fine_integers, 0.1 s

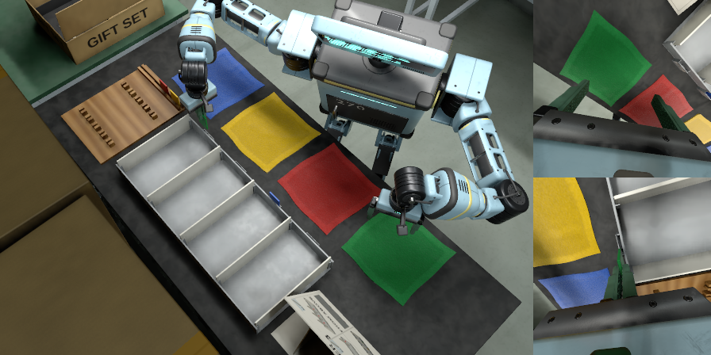R 276 -502 130, -1 -2 -100, 89 -46 0, 4. L 469 171 207, 0 0 -100, 0 -100 0, 110. Base. Camera 1140 69 1479, -46 -18 -87, -36 93 0
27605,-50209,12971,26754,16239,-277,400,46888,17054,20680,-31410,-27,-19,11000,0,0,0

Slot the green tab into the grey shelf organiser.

28361,-49257,12071,26690,16198,-209,0,46872,17061,20693,-31414,-29,-21,11000,-2,16,0
